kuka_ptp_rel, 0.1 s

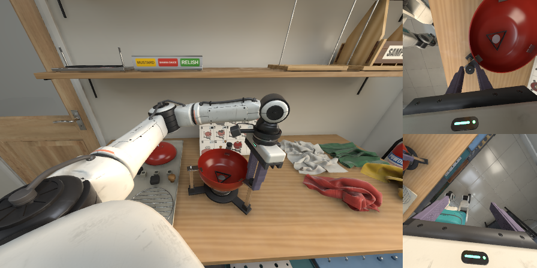R joints 153 35 -112 100 -38 100 -121, 336 -161 1258, 0 0 -100, 0 -100 0, 128. L joints 90 43 -79 100 92 -101 -156, 466 199 1017, 0 0 -100, 54 84 0, 35. Torso joints 390. Base. Head 50 30. Camera 128 69 1385, 56 66 -50, 77 -64 0

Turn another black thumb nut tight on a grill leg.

R: PTP_REL {A1 -0.02, A2 -0.03, A3 0.14, A4 -0.17, A5 0.02, A6 0.19, A7 0.01}
L: PTP_REL {A1 1.10, A2 0.12, A3 -1.25, A4 -0.10, A5 0.75, A6 0.56, A7 11.78}
SET_torso({t1 -1.0})
